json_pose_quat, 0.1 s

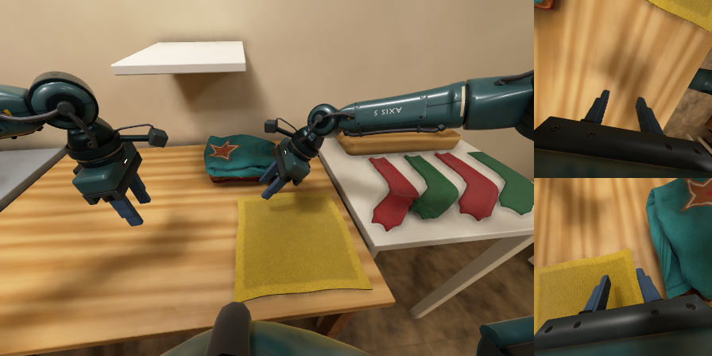R 490 -62 842, 3 59 -81, 100 -3 1, 46. L 412 198 888, -1 -5 -100, -100 -4 1, 47. Base. Head -8 40. Camera 113 -12 1190, 76 -11 -64, -14 -99 0
{"right": {"position": [0.490, -0.062, 0.842], "rotation": [0.215, -0.682, -0.661, -0.227], "gripper": 0.046}, "left": {"position": [0.412, 0.198, 0.888], "rotation": [0.021, 0.722, -0.691, 0.016], "gripper": 0.047}, "base": [0.000, 0.000, 0.000], "head": [-0.139, 0.700]}

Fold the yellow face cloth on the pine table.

{"right": {"position": [0.470, -0.084, 0.849], "rotation": [0.195, -0.690, -0.667, -0.203], "gripper": 0.044}, "left": {"position": [0.408, 0.172, 0.881], "rotation": [0.028, 0.719, -0.695, 0.020]}, "head": [-0.137, 0.702]}
